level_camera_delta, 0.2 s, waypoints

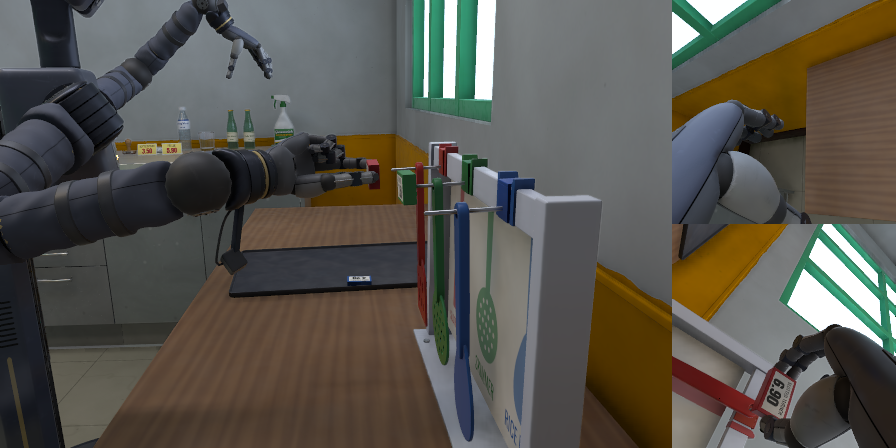R 37 104 696, 100 -2 0, 0 -2 100, 42, tips 15 18 124, 24 75 125, 7 75 125, -10 43 56, -22 42 51. L -246 -61 1568, 0 100 0, -90 0 -44, 96, tips 15 12 123, 21 -106 124, 4 -106 125, -13 -107 122, -28 -104 102. Base. Camera 377, -1 24 97, 100 3 0

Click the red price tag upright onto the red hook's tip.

R501496497498499498486t501531491i499484496m500484495r500501500l500500500 L500500500 B500500500
